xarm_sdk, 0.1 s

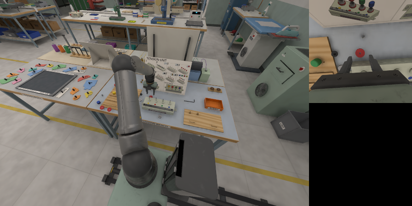R 158 -583 55, 0 -1 -100, -100 -2 0, 51. Base. Camera -48 76 736, 16 -62 -77, -97 -25 0
arm.set_servo_cartesian([157.7, -582.8, 54.5, 179.7, -0.3, -88.7])
arm.set_gripper_position(397)
base.move(0.0, 0.0, 0.0)

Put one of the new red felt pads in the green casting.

arm.set_servo_cartesian([157.8, -583.8, 43.5, 180.2, -0.2, -88.7])
arm.set_gripper_position(401)
